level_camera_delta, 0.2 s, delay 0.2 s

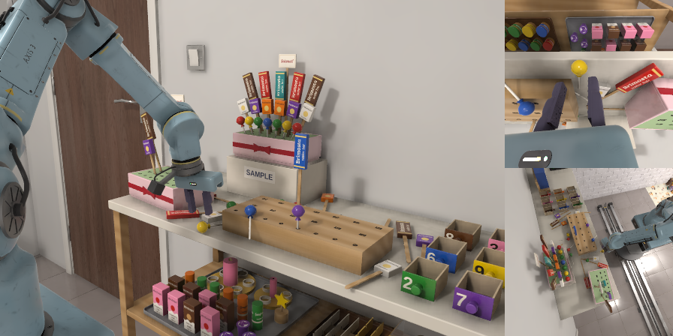R -131 330 934, 11 99 11, -89 5 46, 33. Base. Camera 391, 0 25 97, 100 -1 0

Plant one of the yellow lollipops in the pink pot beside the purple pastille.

R501521501 B500500500
